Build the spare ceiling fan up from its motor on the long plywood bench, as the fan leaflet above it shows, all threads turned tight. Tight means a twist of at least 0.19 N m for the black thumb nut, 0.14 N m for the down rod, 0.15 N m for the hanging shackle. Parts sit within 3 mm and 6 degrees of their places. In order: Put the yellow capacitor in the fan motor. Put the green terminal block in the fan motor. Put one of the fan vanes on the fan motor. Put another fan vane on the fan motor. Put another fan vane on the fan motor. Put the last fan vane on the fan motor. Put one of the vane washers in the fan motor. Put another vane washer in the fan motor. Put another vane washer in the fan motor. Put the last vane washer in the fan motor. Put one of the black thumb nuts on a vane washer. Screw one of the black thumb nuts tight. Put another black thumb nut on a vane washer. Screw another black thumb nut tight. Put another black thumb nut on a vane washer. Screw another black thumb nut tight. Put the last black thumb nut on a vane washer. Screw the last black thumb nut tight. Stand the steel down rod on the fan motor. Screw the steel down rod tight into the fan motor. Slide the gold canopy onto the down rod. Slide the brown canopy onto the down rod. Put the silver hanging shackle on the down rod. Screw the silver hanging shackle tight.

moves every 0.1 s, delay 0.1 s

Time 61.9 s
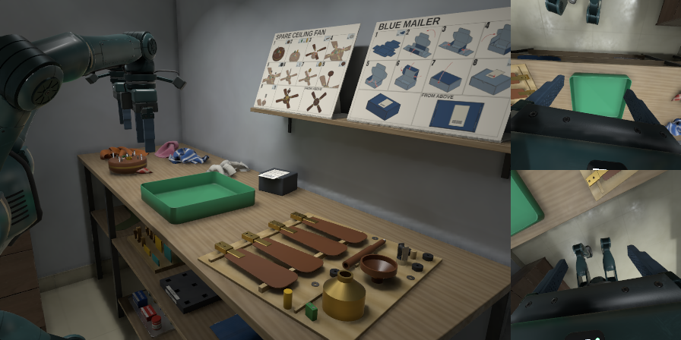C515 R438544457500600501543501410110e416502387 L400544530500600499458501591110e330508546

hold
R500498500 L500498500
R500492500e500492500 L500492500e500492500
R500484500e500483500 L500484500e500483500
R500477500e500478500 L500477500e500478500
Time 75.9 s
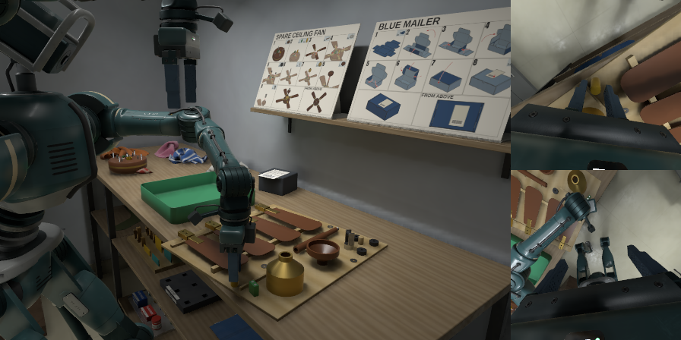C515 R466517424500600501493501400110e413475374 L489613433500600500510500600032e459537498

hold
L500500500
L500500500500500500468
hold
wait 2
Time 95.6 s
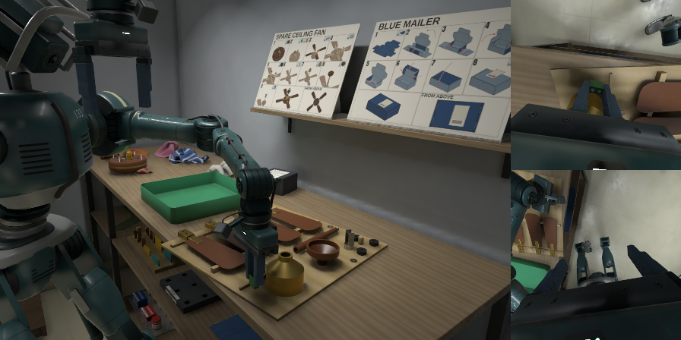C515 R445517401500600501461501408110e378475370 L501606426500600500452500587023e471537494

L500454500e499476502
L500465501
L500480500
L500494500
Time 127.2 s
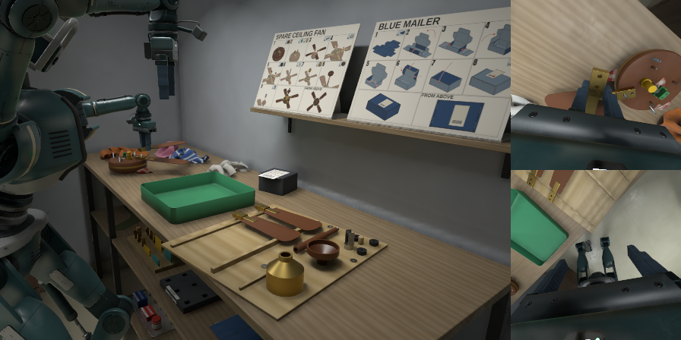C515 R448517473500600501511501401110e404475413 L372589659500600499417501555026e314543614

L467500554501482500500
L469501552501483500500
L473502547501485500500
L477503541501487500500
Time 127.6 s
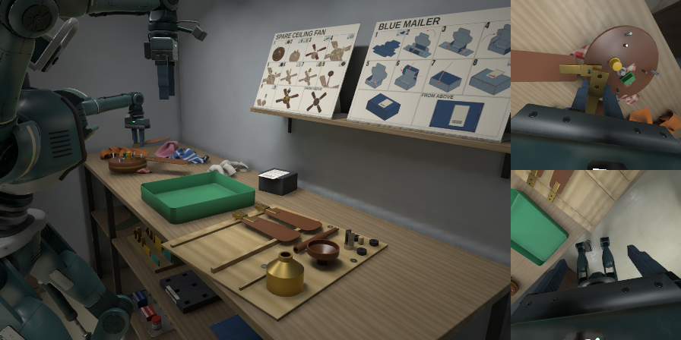C515 R448517473500600501511501401110e404475413 L357590682501600499405501532026e322540618

L482507534501489501500
L487510526501492501500
L494510514501496501500
L499508505
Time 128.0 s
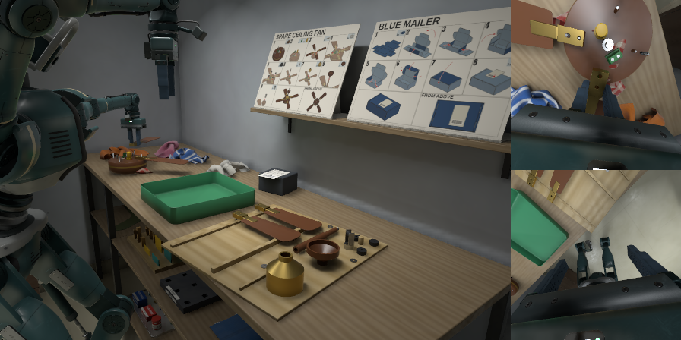C515 R448517473500600501511501401110e404475413 L350592694500600499402500518026e332539621

L501505501501500500500
hold
hold
L501499501
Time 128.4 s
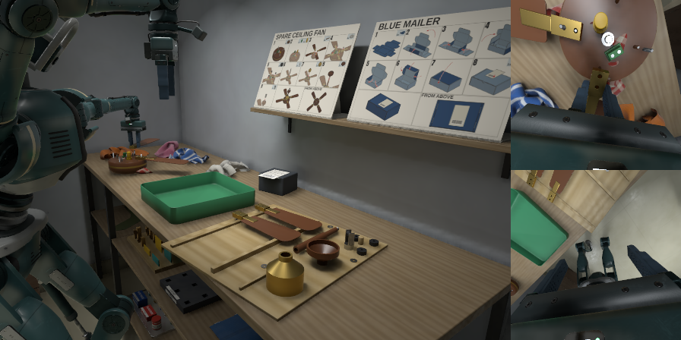C515 R448517473500600501511501401110e404475413 L349595695500600500401500517026e334539622

hold
hold
L499504501
L498508501
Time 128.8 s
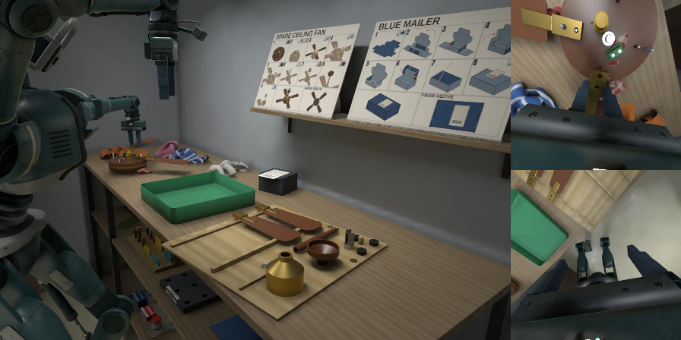C515 R448517473500600501511501401110e404475413 L350594695500600500402500517026e334539622

L499509501501499500500
L500507500
L500504500
hold
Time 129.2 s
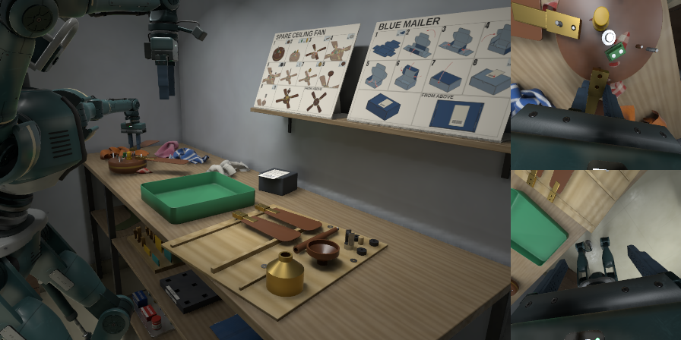C515 R448517473500600501511501401110e404475413 L349598695500600501401500516026e334540622

hold
hold
L500506500
L500511500
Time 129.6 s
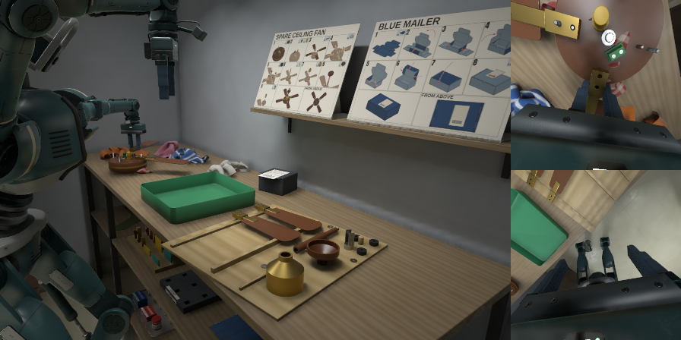C515 R448517473500600501511501401110e404475413 L349599695500600501401500516026e334540622

L501514501
L501512501
L501507501
L501503501
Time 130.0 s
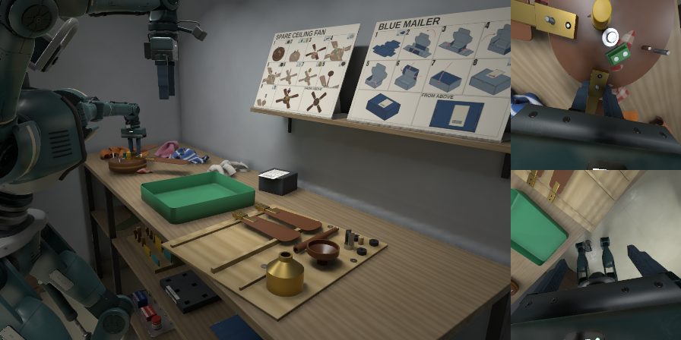C515 R448517473500600501511501401110e404475413 L349604695500600500401500516026e335541622

hold
hold
L501500501500500500510
L501500501500500500509
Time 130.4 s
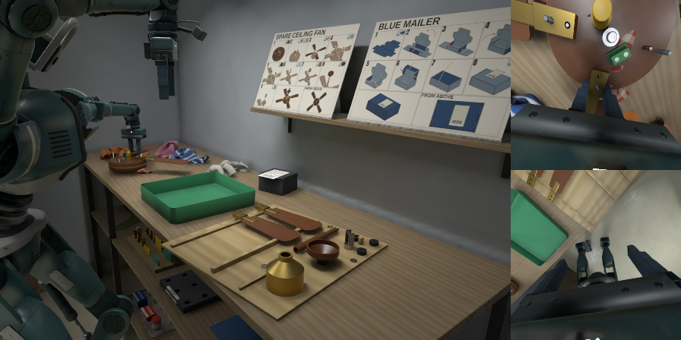C515 R448517473500600501511501401110e404475413 L349604695500600500401500516026e335541622

hold
hold
hold
hold
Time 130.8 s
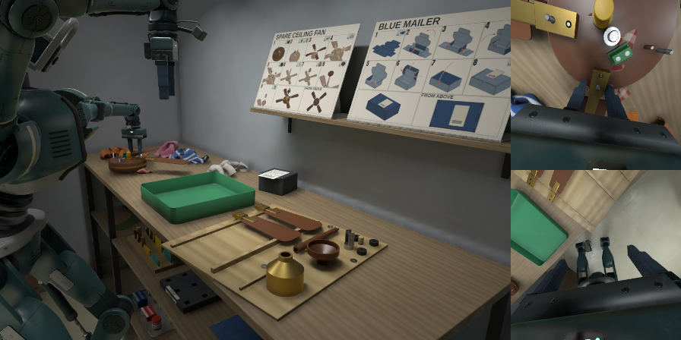C515 R448517473500600501511501401110e404475413 L349604695500600500401500516035e336541622

L500483500
L500468499
L500467497500501500500
L504476494500502500500
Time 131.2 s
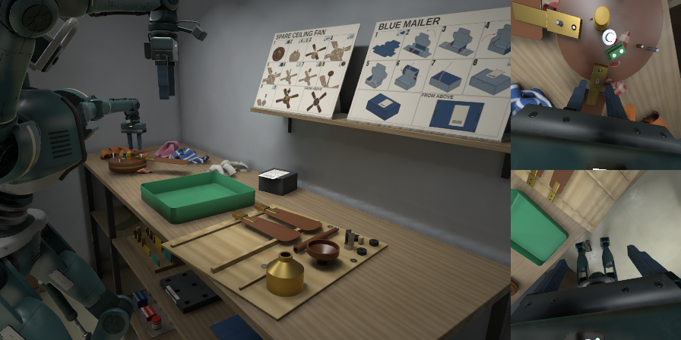C515 R448517473500600501511501401110e404475413 L349594695500600500401500517035e334539622

L513486484500506500500e479505494
L522494473500510500500
L530499463500514500500
L536500455500517500506
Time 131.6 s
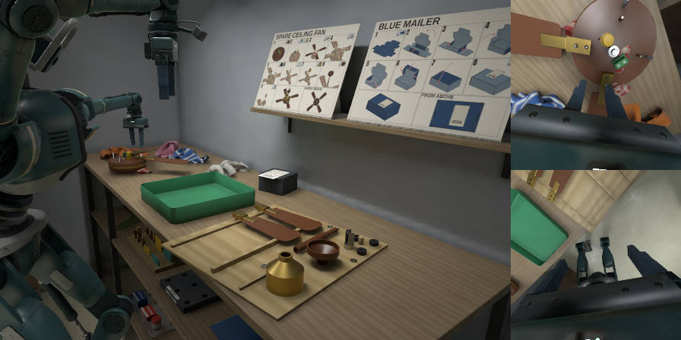C515 R448517473500600501511501401110e404475413 L356591687500600501404500527035e326541620

L540500450500518500500
L541500449499519500500
L541500449499519500500
L542501449499519500500e502501501
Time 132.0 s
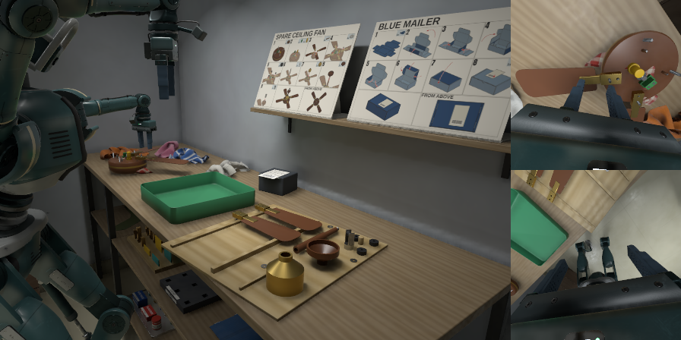C515 R448517473500600501511501401110e404475414 L375591664500600501416499555041e317542616

L542501449499519500500e507502503
L542500449499519500500e514501506
L542500449499519500500e517499507
L542501448499519500500
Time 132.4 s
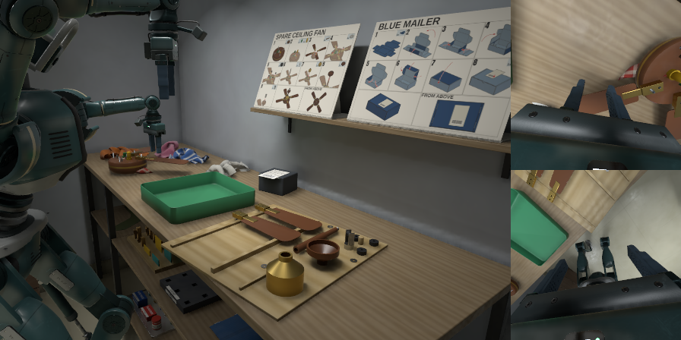C515 R448517473500600501511501401110e404475414 L393591642500600501435499576041e322542618

L542501449499518500500
L542500449500518500500
L542500449500519500500
L542500449499519500500
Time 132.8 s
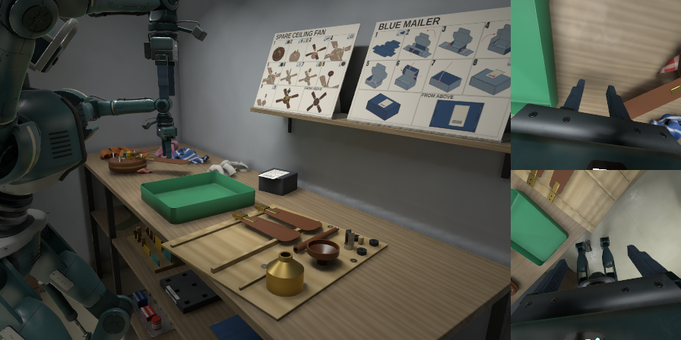C515 R448517473500600501511501401110e404475414 L408591623500600501454499589041e332540621

L541500450499518500500
L541500450500518500500
L542500449500519499500
L542500449499519499500e554491493
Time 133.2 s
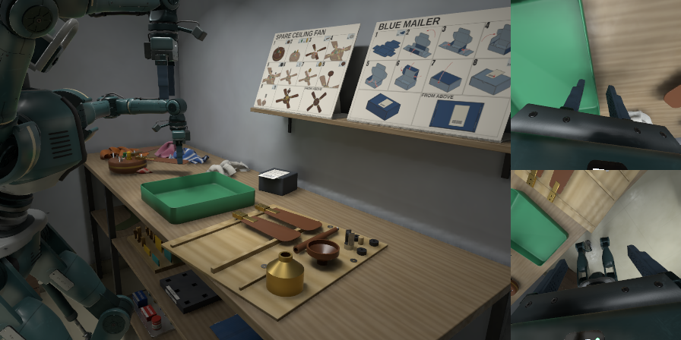C515 R448517473500600501511501401110e404475414 L426591602500600501480499598041e352537623

L541500449499519500500
L541499450500518500500
L541500449500518500500
L541500450499518500500
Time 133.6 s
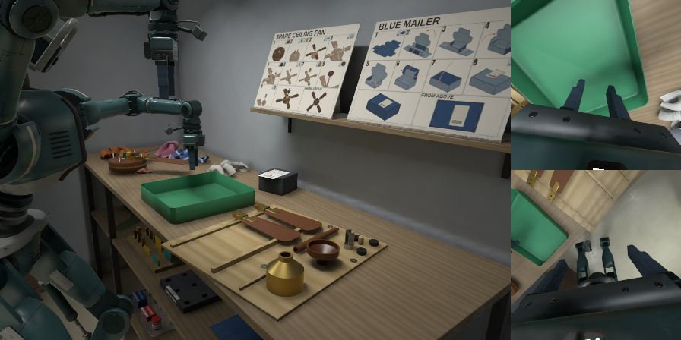C515 R448517473500600501511501401110e404475414 L446591578499600501511500599041e382534616

L540500450499519500500
L540500449500519499500e550496465
L541500449500518499500e548496460
L541500450500518499500e545499456
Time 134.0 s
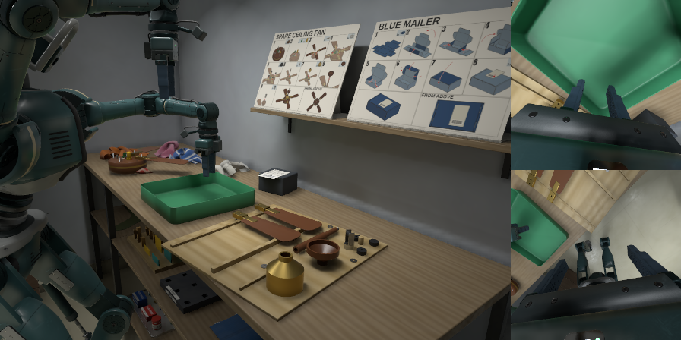C515 R448517473500600501511501401110e404475414 L461591559499600500534500594041e399533606

L540501450500518500500e539500453
L540503451500518500500
L537507456500517499500
L531512462499514499500
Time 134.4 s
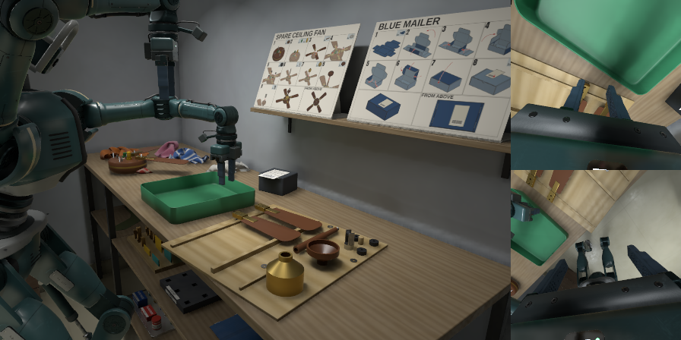C515 R448517473500600501511501401110e404476414 L480592536499600501560500580041e420534580

L525521470499511499500
L522530475500509499500
L516534483500507499500
L509533492
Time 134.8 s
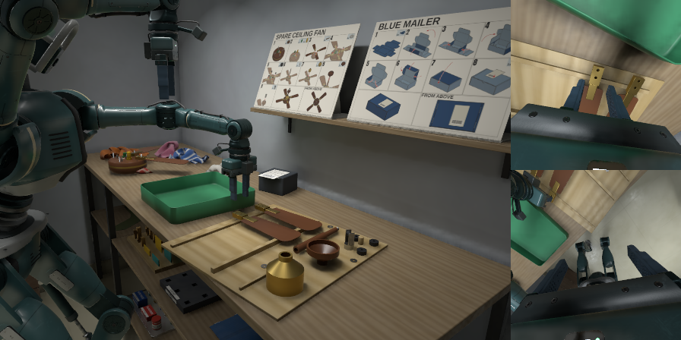C515 R448517473500600501511501401110e404476414 L489604524499600500571501570041e426541564

L504523499500501499500e501509493
L501511501
hold
hold
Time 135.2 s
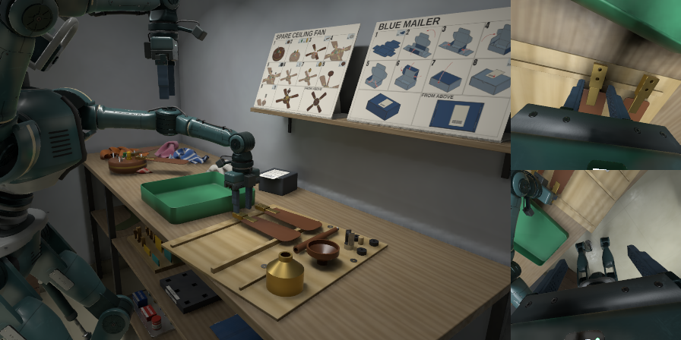C515 R448517473500600501511501401110e404475413 L490610524500600500572500570041e426543562

L500508501500500500500
L500516502
L500517501
L500512500
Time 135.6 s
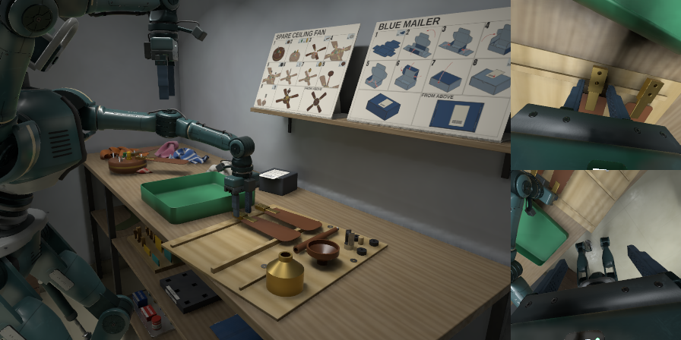C515 R448517473500600501511501401110e404475413 L490614525500600500572500570041e426545562

L500506500
hold
hold
L500500500500500500460
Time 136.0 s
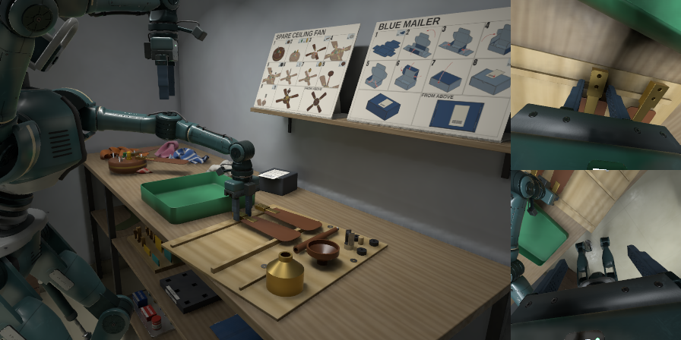C515 R448517473500600501511501401110e404475413 L490616525500600500572500570041e426547561

hold
hold
hold
hold
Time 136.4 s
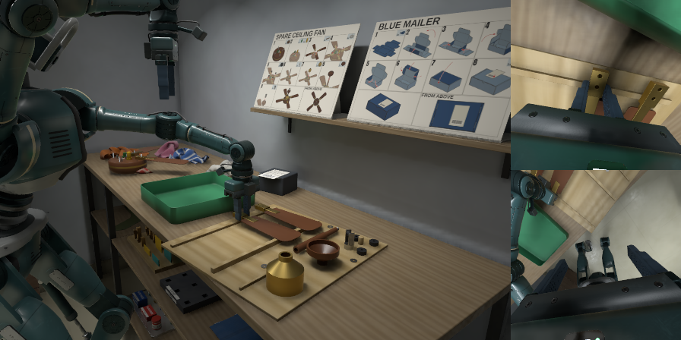C515 R448517473500600501511501401110e404475413 L490616525500600500572500570026e426547561

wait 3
L500482500
L499464501
L495450504500497500500
Re500501500 L488449511500493500500e495471524
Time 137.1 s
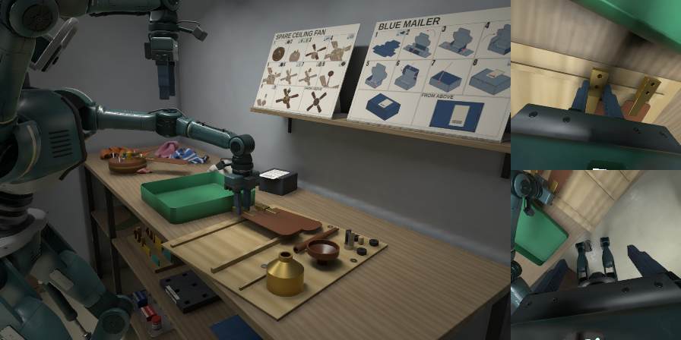C515 R448517473500600501511501401110e404475413 L490609525500600500572500570026e426544563

L477457522500485500500e487472539
L466471533500477500500
L458485541500472501500
L455494545499470501500
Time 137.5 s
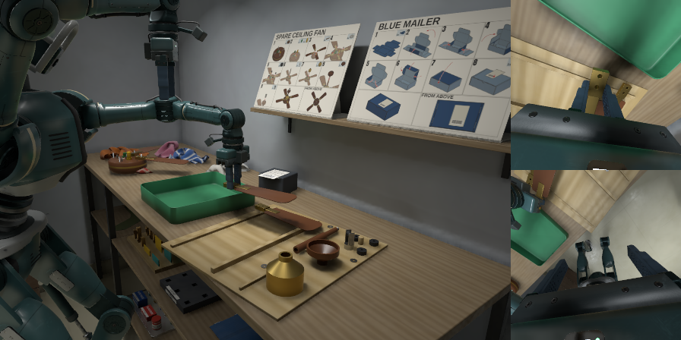C515 R448517473500600501511501401110e404476414 L481592533501600501556499583026e421533578

L452499547499468501500
L452500547500468500500e456497550
L452500546500468500500e454497544
L452500546500468501500
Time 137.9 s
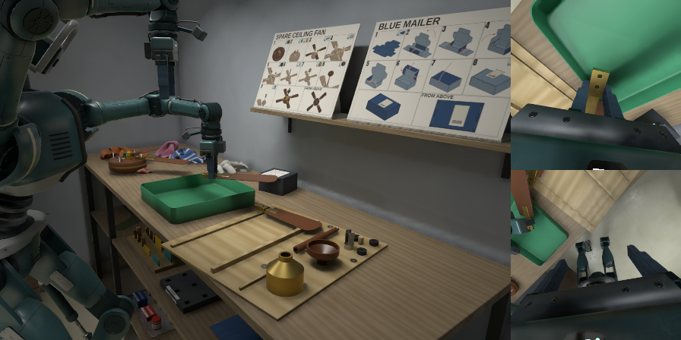C515 R448517473500600501511501401110e404476414 L461590552501600500514500599026e404532601

L452501547500468501500
L452501547500467500500
L452500547500467500500
L451500547500468501500
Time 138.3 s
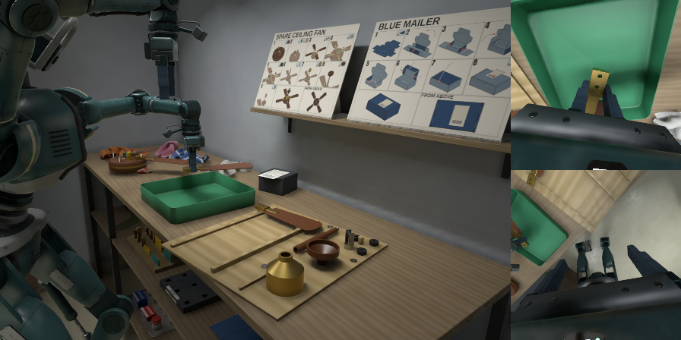C515 R448517473500600501511501401110e404475413 L441590571501600500468500595026e381533617

L451500547500468501500
L452500546500468500500
L451500546500468500500
L451500547500468500500e434513494
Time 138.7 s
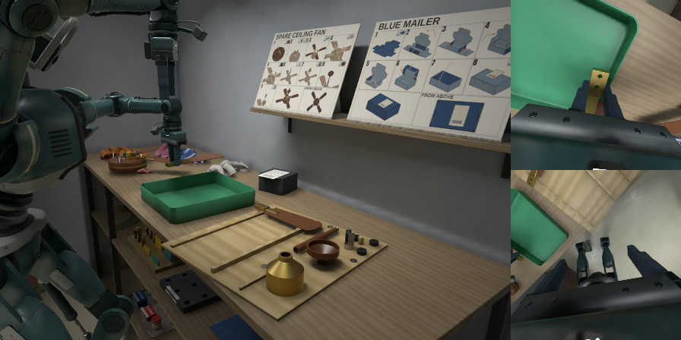C515 R448517473500600501511501401110e404475413 L418589593501600500424500565026e345537623

L452500547500468501500e438516489
L452500546500468501500
L452499546500468500500
L451500546501468500500
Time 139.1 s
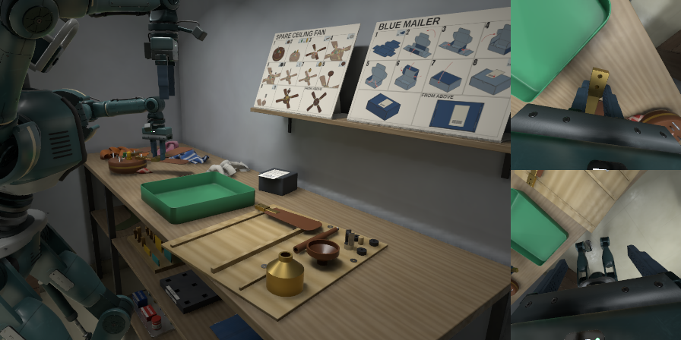C515 R448516473500600501511501401110e404475414 L400589610500600499404500529026e326542619

L452499545501469501500e460508479
L452499545500469501500e468508480
L452500545500469500500e470498480
L452500545500468500500e474491482
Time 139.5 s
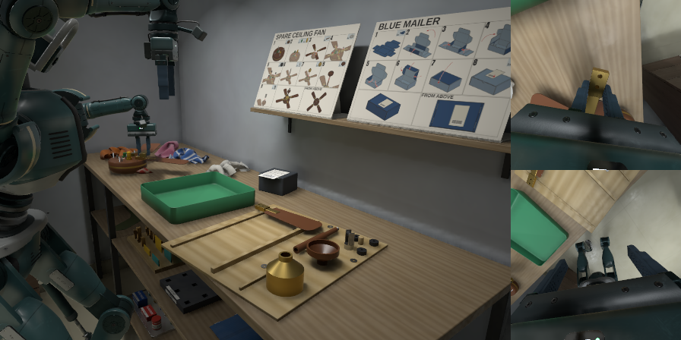C515 R448517473500600501511501401110e404475413 L377589631500600499403500477026e305545608

L453499546501468500500e480493485
L453499546501469500500e488499490
L453499546501469500500e493500494
L453499545500469501500e497500497
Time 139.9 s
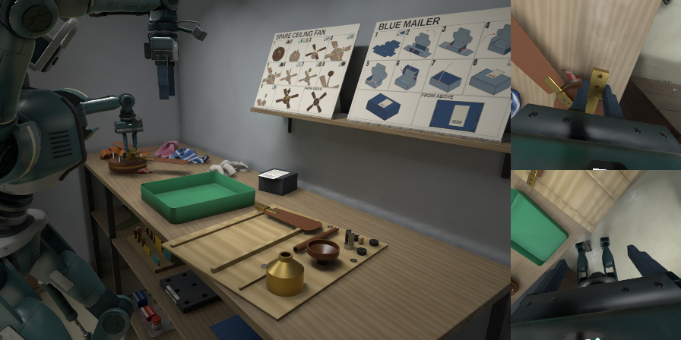C515 R448517473500600501511501401110e404475413 L356589650501600500423500436026e299543603

L454500543500469501500
L457501542501471500500
L462502538501474500500
L467503534500477501500
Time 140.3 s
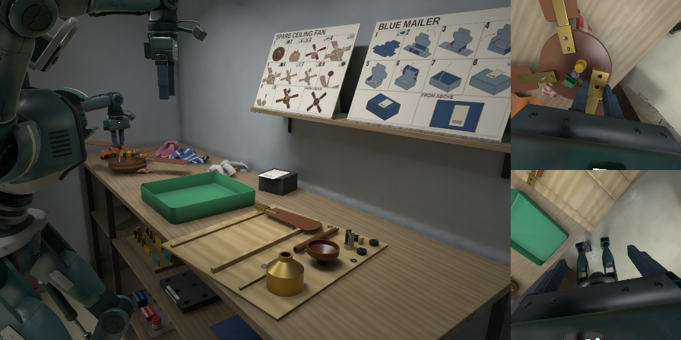C515 R448517473500600501511501401110e404475413 L337589669501600500458500409026e300542605

L474506527500482501500
L481510521501487501500
L490511512501493501500
L497509505501497500500
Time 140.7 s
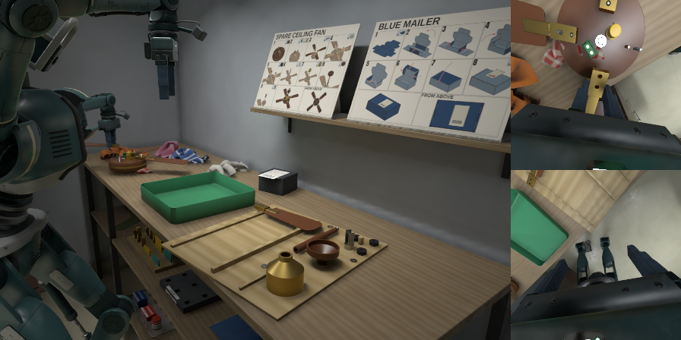C515 R448517473500600501511501401110e404475413 L326592679500600500482500402026e304542608

hold
L501501500
hold
hold
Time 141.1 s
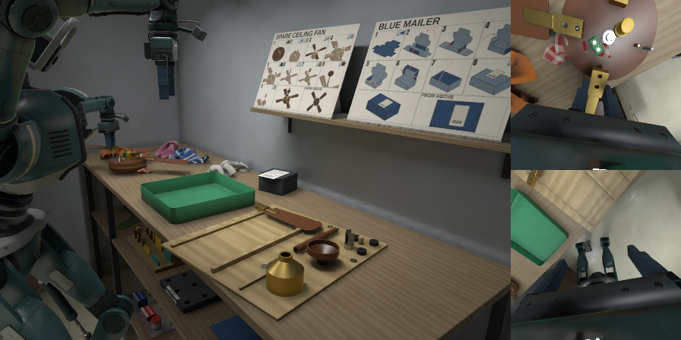C515 R448517473500600501511501401110e404475413 L326594679500600500483500401026e304543608

L501505498500500501500
L502510496
L501512497
L500510499
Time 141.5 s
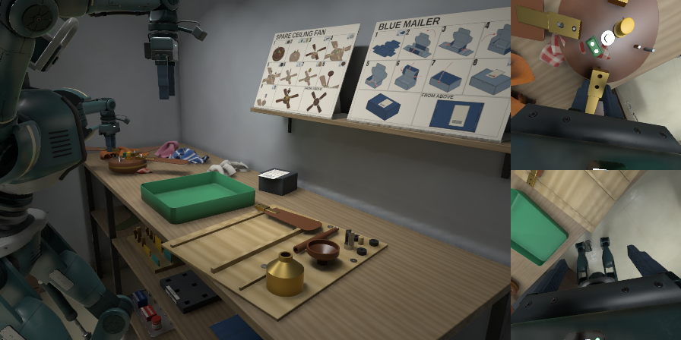C515 R448517473500600501511501401110e404475413 L327597678500600500483500401026e303544607

L500506500
hold
hold
hold
L500505500
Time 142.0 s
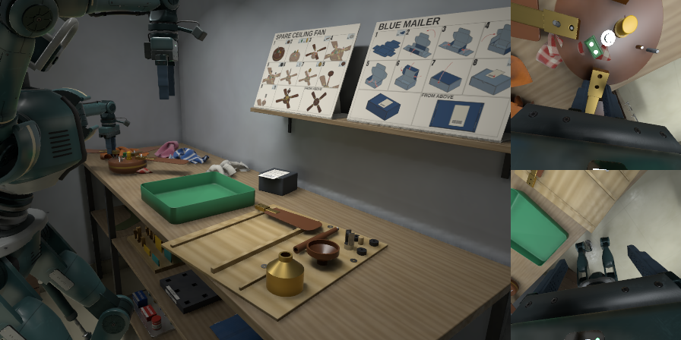C515 R448517473500600501511501401110e404475413 L326599678500600500483500401026e303544607

L500511500
L500514500
L500513500
L500508500
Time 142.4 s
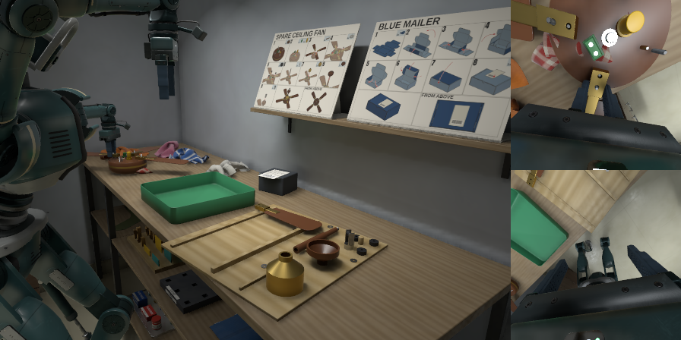C515 R448517473500600501511501401110e404475413 L326604678500600500483500401026e303546607

hold
hold
hold
L500500500500500500510
L500500500500500500509
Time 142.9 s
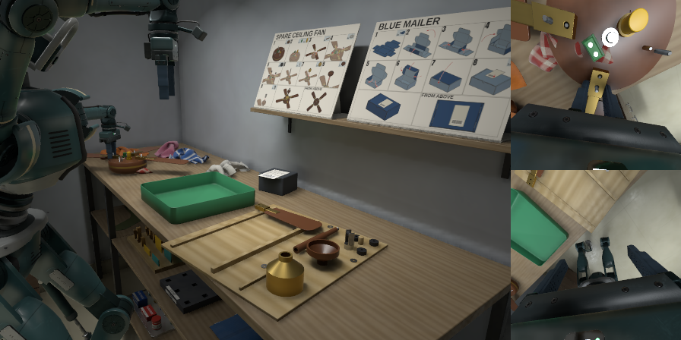C515 R448517473500600501511501401110e404475413 L326605678500600500483500401026e304546607

hold
hold
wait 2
L500485500
L500470500
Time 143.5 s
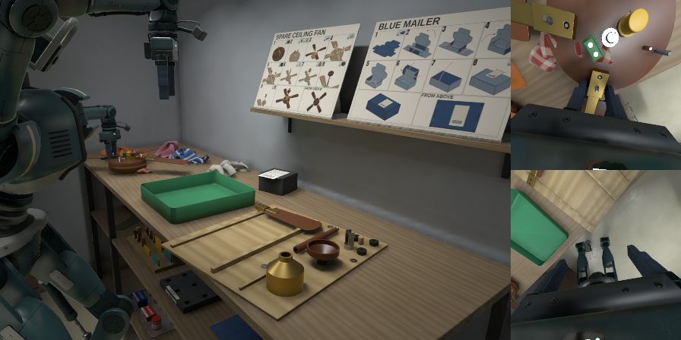C515 R448517473500600501511501401110e404475413 L326604678500600500483500401035e303546607

L500465499
L500471499
L500483500
hold
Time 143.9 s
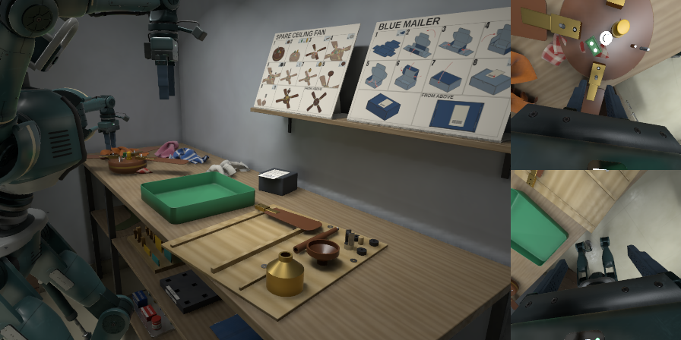C515 R448517473500600501511501401110e404475413 L326591678500600500483500401035e303541607

hold
L500500500
hold
B502496500
B506490500
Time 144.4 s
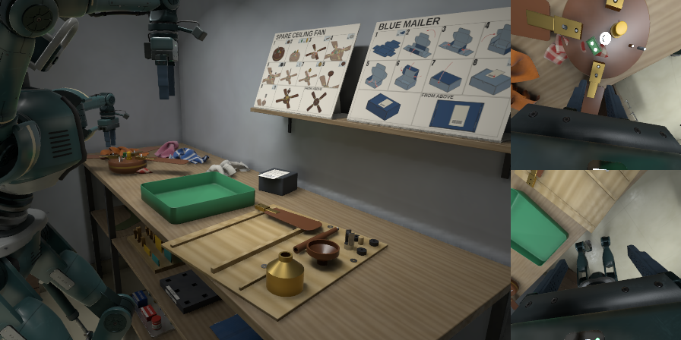C515 R448517473500600501511501401110e404475413 L326590678500600500483500401035e303541607

B510483500
B514476500
B516471500
B518468500
